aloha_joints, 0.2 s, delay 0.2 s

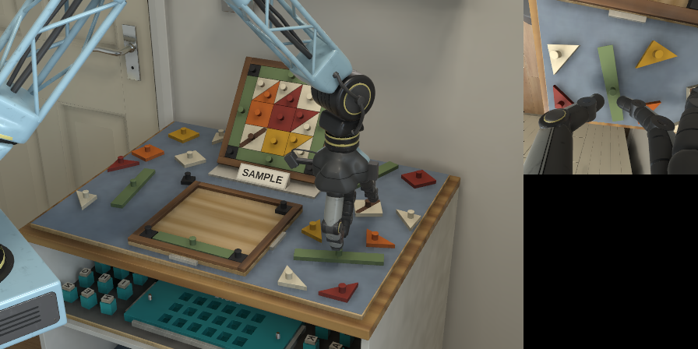R joints 19 34 10 106 -9 40 -39, 695 -131 75, 1 0 -100, 82 57 1, 19, tips 0 -23 176, 30 122 159, 0 20 178, -30 125 157. Torso joints 483. Base. Camera -130 -1101 864, 49 73 -47, 82 -57 -2
[0.339, 0.596, 0.175, 1.845, -0.150, 0.702, -0.683, 0.13, 0.000, -0.023, 0.176, 0.030, 0.122, 0.159, 0.000, 0.020, 0.178, -0.030, 0.125, 0.157, 0.483, 0.000, 0.000, 0.000]

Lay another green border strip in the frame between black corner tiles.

[0.322, 0.639, 0.165, 1.848, -0.160, 0.656, -0.665, 0.06, 0.000, -0.017, 0.176, 0.030, 0.125, 0.157, 0.000, 0.016, 0.178, -0.030, 0.125, 0.157, 0.483, 0.000, 0.000, 0.000]
